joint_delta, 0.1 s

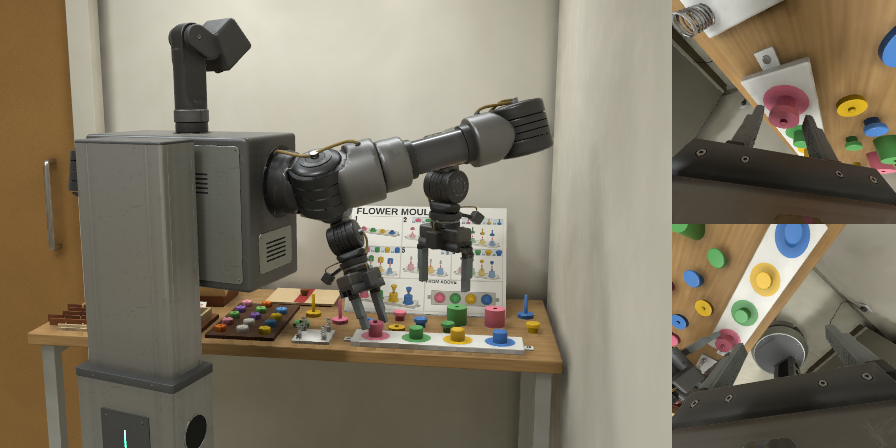R joints 117 57 -121 125 -76 8 -1, 420 -380 171, 0 0 -100, -41 -91 0, 110. L joints 80 -14 -100 67 -57 6 64, 454 -202 48, -13 -41 -90, 95 -31 0, 54. Torso joints 732. Base. Camera -1122 -853 574, 89 42 -17, 43 -90 -1

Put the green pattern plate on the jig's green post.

R500500500501500500501500 L511505513513490505509500 B500500500
